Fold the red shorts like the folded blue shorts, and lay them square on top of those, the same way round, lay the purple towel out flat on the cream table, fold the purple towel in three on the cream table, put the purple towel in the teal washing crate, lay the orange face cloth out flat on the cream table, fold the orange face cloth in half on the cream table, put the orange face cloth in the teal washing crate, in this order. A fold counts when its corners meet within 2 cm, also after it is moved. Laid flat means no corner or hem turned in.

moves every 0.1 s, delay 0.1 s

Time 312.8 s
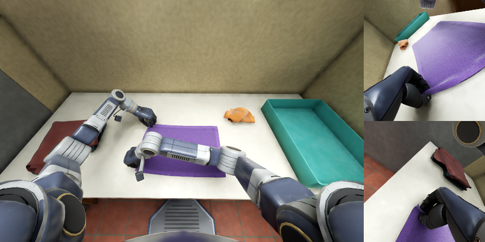C553 R443653297504600500401504509007t515534624i521558625m503554626r488552622l472554610e543617289 L449653358508600499401509506007t515468625i521447626m504446625r488442621l472445609e402600290 E500552

Rt500505500i500495500m500494499r500495500 Lt500492499i500506498m500505500r500504500l500505500
Rt500506500i500495500m501493499 Lt500496499m500506500r500504500l500505500
Rt500502500i500494500 Lt501487496i499505498m501503498r500508500
Ri500493499m501497498 Lt502472490i498513495m501506496
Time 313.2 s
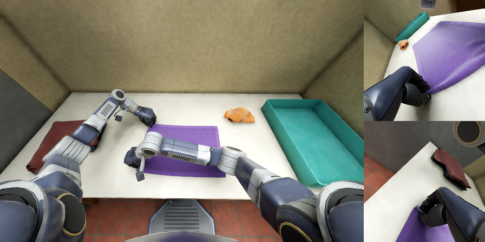C553 R443653297504600500401504509003t515535626i521554626m504551627r488547622l472550610e543617289 L449653358509600499401509506003t515468626i522449625m504449626r488448622l472450609e401600290 E500552

Ri500492498m500497498 Lt505459481i497520491m501509494
Rt502520494i499491496m500492496 Lt506457478i497523489m501510494
Rt504534486i498485493m501488495 Lm501511494
Rt506544477i498479489m502486493
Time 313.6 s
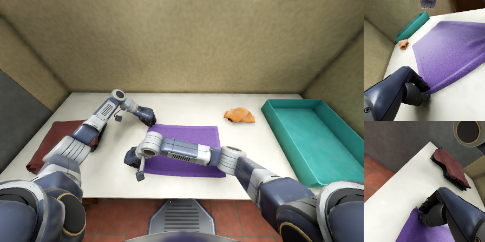C553 R443653297504600500401504509000t514537625i517552626m503551627r488547622l472549610e543617289 L449653358509600499401509506000t514464625i521450626m504449625r488453621l472451609e401600290 E500552

Rm502486492
hold
hold
hold
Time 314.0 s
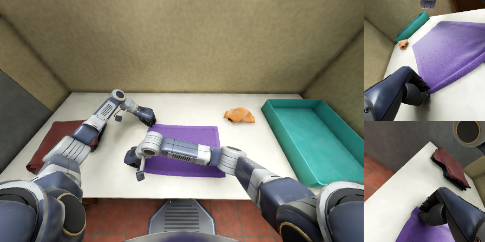C553 R443653298504600500401504509000t515537625i521552626m504551627r488547622l472549610e543617289 L449653358509600499401509506000t514464625i521450626m503449625r488453621l472451609e401600290 E500552

R503501498 L502500499501500501500
R504499498499500501500 L503498498
R506496498500500503500t505541478i498477489m501485492 L505495498500500502500
R507492497500500503500 L507491498
R508488497500500504500 L509487498500500503500
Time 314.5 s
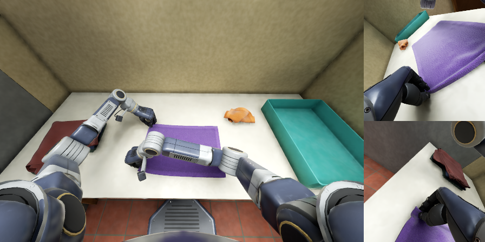C553 R445651297501600500400501509000t516538625i521553626m504550627r488547622l472549610e546618287 L451652357507600499400507506000t514464625i521450626m503449625r488453621l472451609e401599290 E500552

R510486497500500505500t505542477i497476488 L509485498500500504500
R512485497500500505500 L511484498500500504500
R514484497501499506500e517504495 L514484497501500504500
R515484497501499506500e518504493 L515484498501500504500
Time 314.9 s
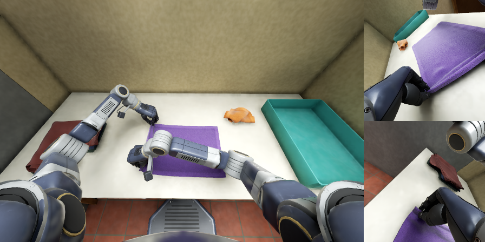C553 R449645296494600500401494509000t516538625i522553626m503550627r488547622l472549610e552620284 L454645357501600499400501506000t514464625i521450626m503449625r488453621l472451609e401597291 E500552

R516485497500499506500 L515484498500499504500
R516485497500499506500 L516485497500499504500
R517486497500500506500 L517486497500500504500e503489510
R518487496500500506500 L518486498500500504500
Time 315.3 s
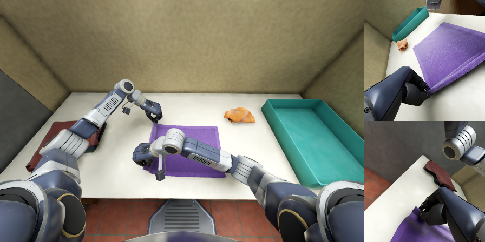C553 R455638295484599501402484508000t516538625i522553626m503550627r488547622l472549610e559624278 L461639356495600500400495505000t514464625i521450626m503449625r488453621l472451609e402593295 E500552

R518487497500499506500 L518486498501500504500
R517488497500499505500 L516488498501500504500
R515491497500499504500 L515490498500500504500
R513494497500500504500 L513492498500500503500
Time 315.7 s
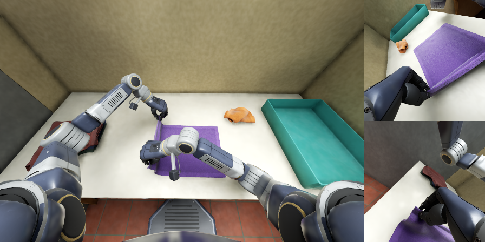C553 R463633294475597502403475507000t516538625i522553626m503550627r488547622l472549610e564627270 L468633355489599500401489505000t514464625i521450626m503449625r488453621l472451609e404589299 E500552

R511495498500500503500 L510494499500500502500
R508495498501500502500 L507496499
R505497498 L506497499500500501500
R503498498500500501500
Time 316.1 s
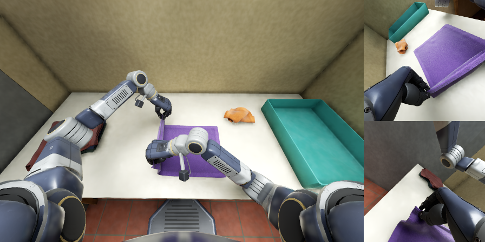C553 R467631294471596503405471507000t516539625i522553626m503550627r488547622l472549610e566629265 L472631355486599500401486505000t514464625i521450626m503449625r488453621l472451609e406587301 E500552

hold
hold
hold
hold
R503500499 L503499499501500501500
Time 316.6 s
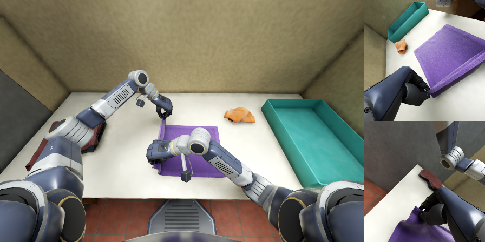C553 R467630294470596502405470507000t516539625i522553626m503550627r488547622l472549610e566629264 L472630355485599500401485505000t514464625i521450626m503449625r488453621l472451609e406587301 E500552

R505501498500499501500 L506500499
R508502498500499502500 L508500498500500502500
R511502498500500503500 L510501498500500503500
R513502497500500503500 L513502498500500504500
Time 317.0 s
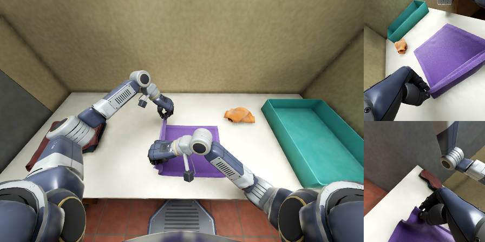C553 R470631294468595502405468506000t516539625i522553626m503550627r488547622l472549610e567631258 L475631354483599500402483505000t514464625i521450626m503449625r488453621l472451609e409587302 E500552

R515503497500499504500e500506472 L515503498500499504500
R516505497500499505500e496506466 L516504498501499505500
R517506497500499505500e498504468 L517505498501500505500
R517506497500499505500e510499478 L517506497500500505500
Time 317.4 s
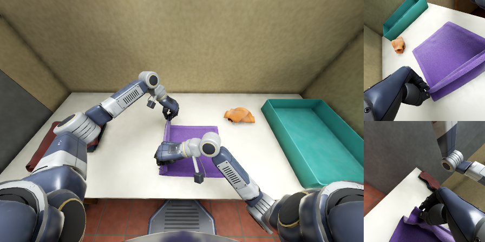C553 R476633293462592502408462505000t516539625i522553626m503550627r488547622l472549610e565634243 L481633354476597501403476504000t514464625i521450626m503449625r488453621l472451609e414585306 E500552

R518507497500499505500e523494486 L518506497500499506500
R518509497500499505500e528491488 L518507498501500506500
R517510497500499505500e526490489 L517508498501500505500
R516510497500499505500e523491489 L515509498501499505500
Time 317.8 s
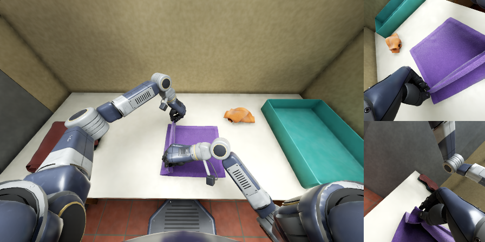C553 R483636292454589502411454503000t516539625i522553626m503550627r488547622l472549610e576630237 L488636353468595501405468503000t514464625i521450626m503449625r488453621l472451609e422584309 E500552

R516511497500500506500 L514511498500499506500
R515513497499500506500e522489490 L514512498500500506500
R514514498500499505500e521488495 L514513498501500505500
R512513498500499505500e519488498 L513513498501500505500
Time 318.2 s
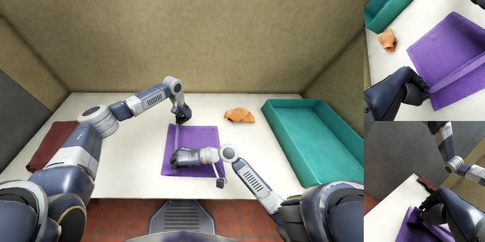C553 R489641291446584502416446503000t516539625i522553626m503550627r488547622l472549610e586625233 L495641352460592500408460502000t514464625i521450626m503449625r488453621l472451609e430584311 E500552

R510512498500499505500e516489499 L510512499500500504500
R508511498500499504500e511492500 L508509499500500503500
R506509498500500503500e507495499 L506508499501500503500
R504507498e505496500 L504507499501500502500
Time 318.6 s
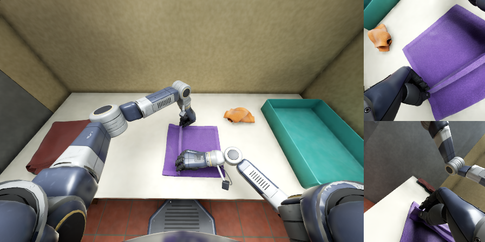C553 R494647291440580501420440502000t516539625i522553626m503550627r488547622l472549610e591621232 L499647352454589501411454502000t514464625i521450626m503449625r488453621l472451609e437584312 E500552

R503504498500499501500e504497502 L503504499500500502500
Re503498503 L501502499
R500501499500500500500
hold
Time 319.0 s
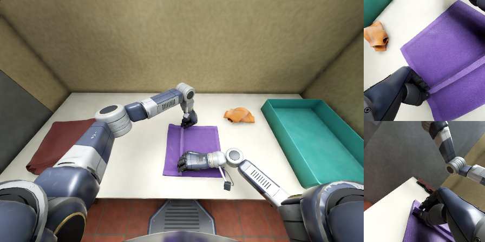C553 R495648291440580501420440501000t516539625i522553626m503550627r488547622l472549610e593620232 L500648352452588501412452502000t514464625i521450626m503449625r488453621l472451609e439584312 E500552

hold
R498498499 L498498499
R497497499 L498496499
R496496499 L497495500
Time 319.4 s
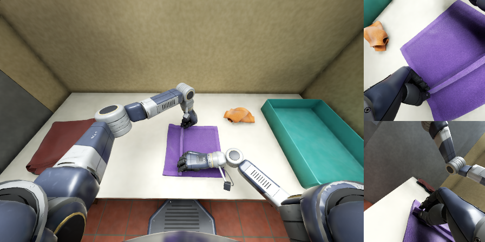C553 R494648291440580501420440501000t516539625i522553626m503550627r488547622l472549610e593620233 L500648352452588501412452502000t514464625i521450626m503449625r488453621l472451609e438584312 E500552

R496496499 L496495500
R495497498 L496496499
R495498498 L496498499
R496500498 L496501499
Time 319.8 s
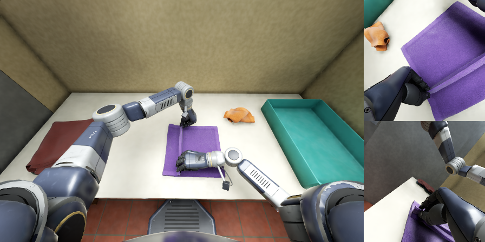C553 R493647291440580501420440501000t516539625i522553626m503550627r488547622l472549610e592621234 L499646352452588501412452502000t514464625i521450626m503449625r488453621l472451609e437584312 E500552

R497503499 L496503499
R497504499 L498503500
R498503499 L499503500
hold
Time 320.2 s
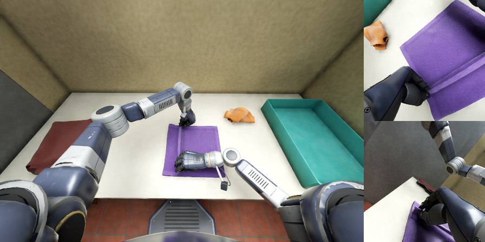C553 R492648291440580501420440501000t516539625i522553626m503550627r488547622l472549610e592621234 L497648352452588501412452502000t514464625i521450626m503449625r488453621l472451609e436584312 E500552

L499500499
hold
hold
R501500499 L501499499
R503500499 L502499499
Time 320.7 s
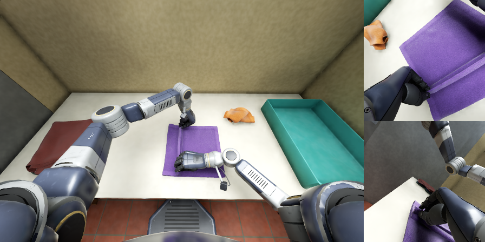C553 R492648291440580501420440501000t516539625i522553626m503550627r488547622l472549610e592621234 L498648352452588501412452502000t514464625i521450626m503449625r488453621l472451609e436584311 E500552

R505500498 L503500499
R506500498 L505500499
R507500499 L506500499e506496502
R509501499 L507500500
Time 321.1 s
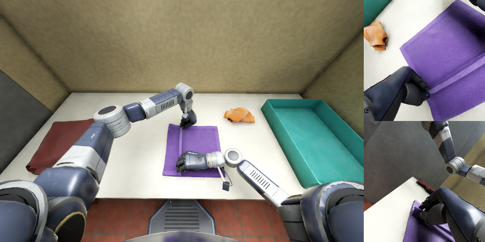C553 R495648291440580501420440501000t516539625i522553626m503550627r488547622l472549610e593620233 L500648352452588501412452502000t514464625i521450626m503449625r488453621l472451609e438583312 E500552

R510500499 L507499500
R509500498 L507499499
R508500498 L506500499
R507501499 L505500499
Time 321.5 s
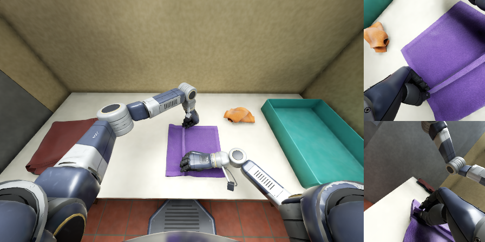C553 R499648291440580501420440501000t516539625i522553626m503550627r488547622l472549610e594619230 L503648352452588501412452502000t514464625i521450626m503449625r488453621l472451609e441583312 E500552

R505500499 L503499500
R502500499 L502499500
R501500499
hold
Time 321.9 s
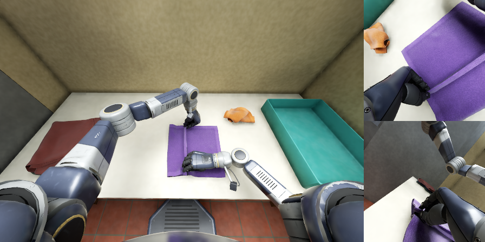C553 R501648291440580501420440501000t516539625i522553626m503550627r488547622l472549610e595618230 L504648352452588501412452502000t514464625i521450626m503449625r488453621l472451609e443583312 E500552

hold
hold
Rt504536481i497478490m502489493r499502500l500502500 Lt506463481i498519490m502508495r499498501l499498500
Rt501516492i498494496m501502496r499508500l499507501 Lt503482492i500503497m501497498r499489501l498492501
Rt499491499i499511499m500516498r500517501l498519501 L500499499t501505499i500486500m501488500r499476502l499481501
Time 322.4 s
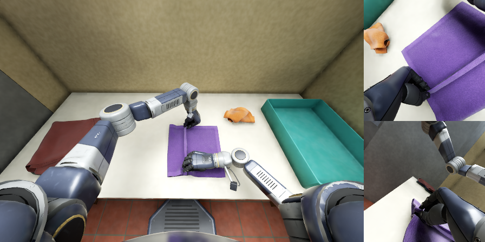C553 R501648291440580501420440501000t516540624i521555627m506552627r487549622l472552610e595618230 L504648352452588501412452502000t515463624i522448626m504447625r487450622l471449609e443583312 E500552

Rt498482500i500517499m498519499r500519500l500520500 Lt500515500i499481501m501485500r500483500l500479500
Rt499479501i500517499m499518500r501513500l501514499 Lt501519500i499481499m501483500r501491499l501486499
Rt500487501i500511500m499509500r500509499l501507499 Lt500513500i500489499m500489500r501494498l501492499
Rt500496500i500503500m500502500r500506500l501504499 Lt500504500i500497499m500495500r500495499l501496500
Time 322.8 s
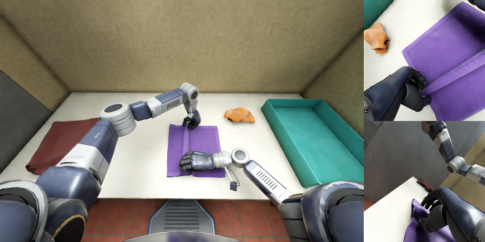C553 R501648291440580501420440501036t515521624i521573625m504573625r488569622l472572610e595618230 L504648352452588501412452502036t515479624i521428625m504428625r488431621l472428609e443583312 E500552

hold
Rm500499500r500502500
R500499499i500499500e504496504 Lm500501500
Re507493506 L500500499
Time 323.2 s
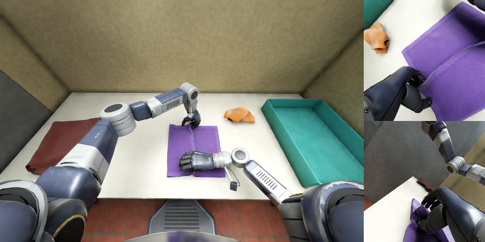C553 R501648291440580501420440502035t515522624i521572625m504572625r487572622l473574609e596618230 L504648352452588501412452502035t515478624i521428625m504428625r487428621l472426610e443583312 E500552

Re507494506 L501500499
R501500499
L500498499
R500499499
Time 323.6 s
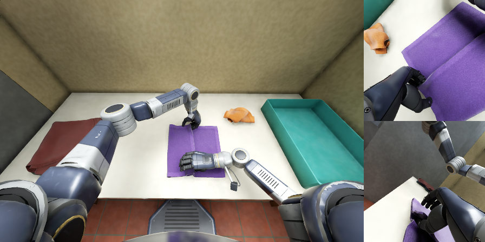C553 R501649291440580501420440501035t515522624i521571625m504571625r487572622l473574609e597616231 L505648352452588501412452502035t515478624i521428625m504429625r487428621l472426610e443583312 E500552

hold
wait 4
R498500499 L498500499
hold
hold
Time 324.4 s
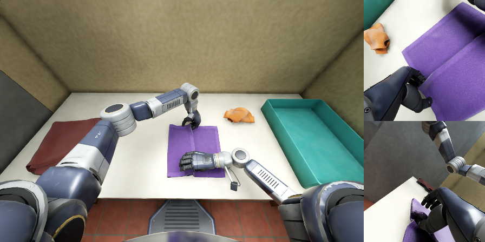C553 R501649291440580501420440501035t515522624i521571625m504571625r487572622l473574609e597616232 L505648352452588501412452502035t515478624i521428625m504429625r487428621l472426610e443583312 E500552

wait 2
R501499499 L501499499
R503499499 L503499499
R506499499 L506499499
R508499499 L508499499
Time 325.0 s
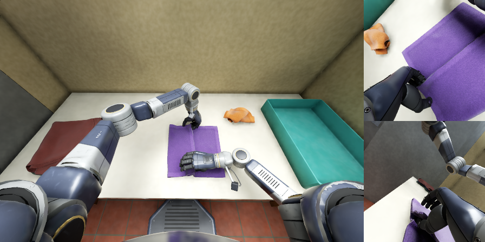C553 R502648290440580501420440501035t515522624i521571625m504571625r487572622l473574609e598616231 L506648352452588501412452502035t515478624i521428625m504429625r487428621l472426610e445583312 E500552

R510499499 L510498499
R511498499 L511497499
R512497499 L512497499
R514497499 L513497499500500499500
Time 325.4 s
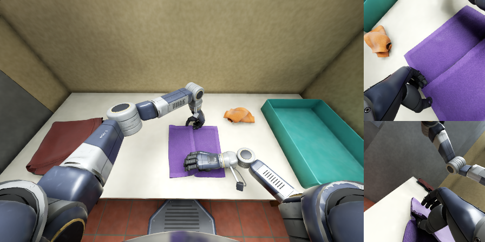C553 R508647290440580501420440501035t515522624i521571625m504571625r487572622l473574609e599614228 L512647352452588501412452502035t515478624i521428625m504429625r487428621l472426610e450582312 E500552

R513495499500500497500e510491500 L513495498500500497500
R511493499500500494500 L512493499501500496500
R510491499500500493500 L511491499501500495500
R510489500500500493500 L509489499500500494500
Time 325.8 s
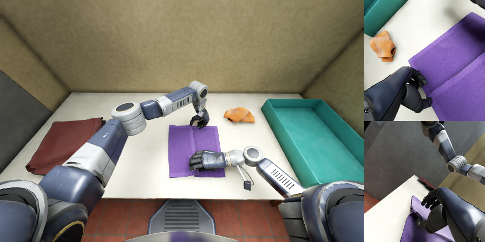C553 R513645290445584501416445502035t515522624i521571625m504571625r487572622l473574609e604609228 L518645351457590501410457502035t515478624i521428625m504429625r487428621l472426610e452581312 E500552

R509489499500500493500 L507488499500500494500
R507489499500500494500 L507489499500500495500
R505490499500500495500 L506490499500500497500
R503492499500500496500 L504491499500500497500
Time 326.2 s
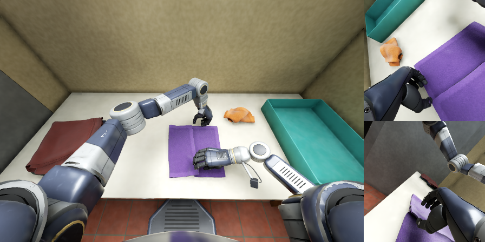C553 R518640290454589501411454502035t515522624i521571625m504571625r487572622l473574609e608604230 L522640351464593501407464502035t515478624i521428625m504429625r487428621l472426610e452581312 E500552

R502494499500500497500 L502493499
R501495499500500498500 L501495499500500498500e500496501
hold
hold
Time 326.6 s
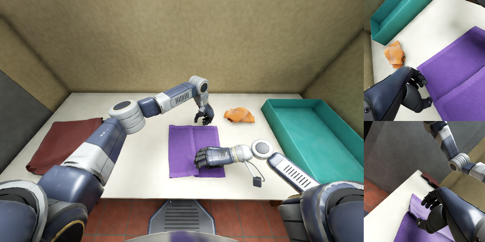C553 R519639290456590501410456502035t515522624i521571625m504571625r487572622l473574609e609602231 L523639351466594501406466502035t515478624i521428625m504429625r487428621l472426610e451580313 E500552

hold
hold
R497499499
R495499499
R492499499
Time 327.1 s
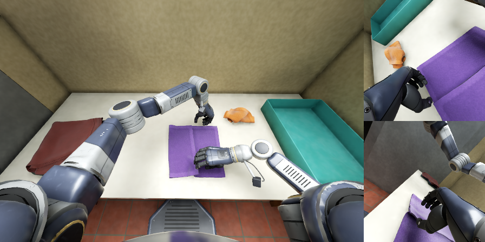C553 R518639290456590501410456502035t515522624i521571625m504571625r487572622l473574609e609602231 L522639351466594500406466502035t515478624i521428625m504429625r487428621l472426610e451580312 E500552

R490500499
R487500499
R485500499
R482501500
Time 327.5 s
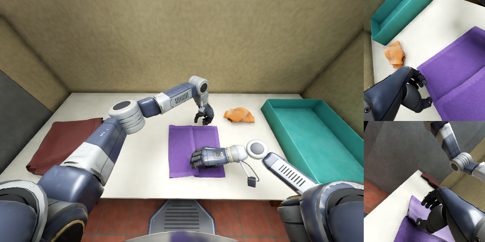C553 R513639290456590501410456502035t515522624i521571625m504571625r487572622l473574609e608604235 L522639351466594500406466502035t515478624i521428625m504429625r487428621l472426610e451580312 E500552

R481502500e498504517
R481502500
R481502499
R480502499
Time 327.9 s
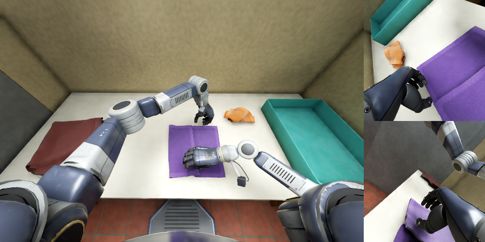C553 R504640291456590500410456502035t515522624i521571625m504571625r487572622l473574609e607606242 L522638351466594500406466502035t515478624i521428625m504429625r487428621l472426610e451580312 E500552

R480503499
R479505499
R479505499
R480506499
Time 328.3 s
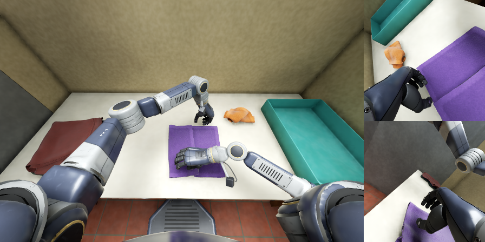C553 R495642291456590500410456502035t515522624i521571625m504571625r487572622l473574609e604609248 L523638351466594500406466502035t515478624i521428625m504429625r487428621l472426610e451580312 E500552

R482508499
R487509499
R492508498
R496509499
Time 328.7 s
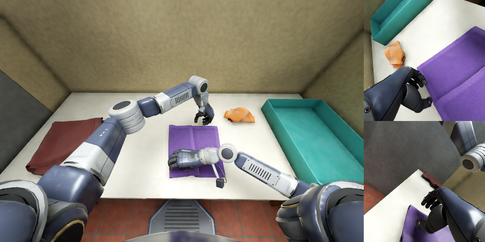C553 R490646291456590500410456502035t515522624i521571625m504571625r487572622l473574609e600612251 L523638351466594500406466502035t515478624i521428625m504429625r487428621l472426610e451580312 E500552

R497509499
R498507499
R499506499
hold
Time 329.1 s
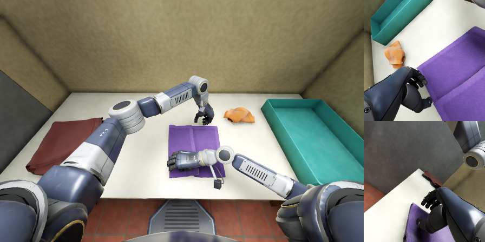C553 R489649291456590501410456502035t515522624i521571625m504571625r487572622l473574609e599614251 L523638351466594500406466502035t515478624i521428625m504429625r487428621l472426610e451580312 E500552

hold
hold
R498500500
hold
R497500500
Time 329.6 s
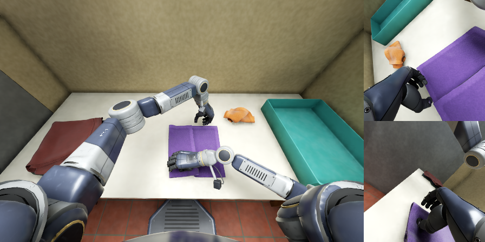C553 R489649291456590501410456502034t515522624i521571625m504571625r487572622l473574609e599614251 L523638351466594500406466502035t515478624i521428625m504429625r487428621l472426610e451580313 E500552

R496500500
R495501500
R494501500
R493500501
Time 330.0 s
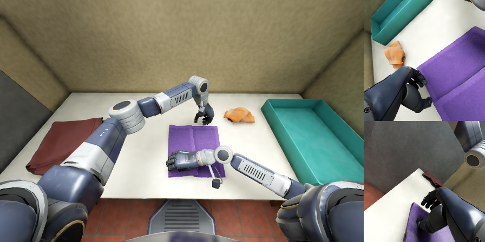C553 R487649291456590501410456502034t515522624i521571625m504571625r487572622l473574609e598614252 L523638351466594500406466502035t515478624i521428625m504429625r487428621l472426610e451580312 E500552

R493500501
R493500501
R493500501t500499501
R493500500
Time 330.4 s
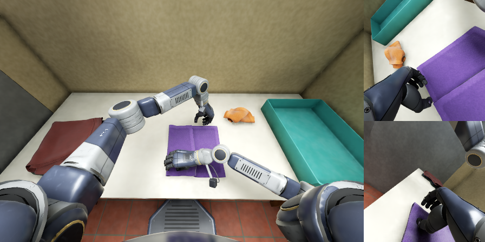C553 R484649292456590501410456502034t515522624i521571625m504571625r487572622l473574609e596616254 L523638351466594500406466502035t515478624i521428625m504429625r487428621l472426610e451580312 E500552

R494500500
R495501501
R496501501
R497500500t500499500
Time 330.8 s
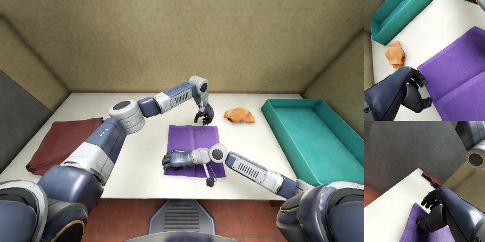C553 R483649293456590501410456502034t515523625i521571625m504571625r487572622l473574609e594616256 L523638351466594500406466502035t515478624i521428625m504429625r487428621l472426610e451580313 E500552

R497501499
hold
hold
hold
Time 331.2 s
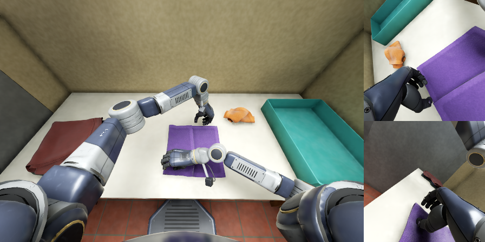C553 R482649293456590501410456502034t515522625i521571625m504571625r487572622l473574609e594617256 L523638351466594500406466502035t515478624i521428625m504429625r487428621l472426610e451580313 E500552

R499498499500500499500
R499496499t499499500 L498498499
R499493499501500499500t499499499 L497497499500500499500
R499490499501500499500 L496497498500500498500
